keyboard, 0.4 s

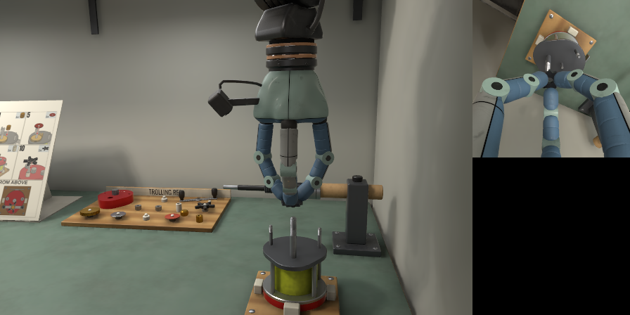R 66 141 475, 0 100 0, 20 0 98, 10, tips 0 -13 145, 11 6 145, -12 6 145. Base. Camera 309, 0 20 98, 100 3 0

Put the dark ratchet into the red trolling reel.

> f4 s1 x10
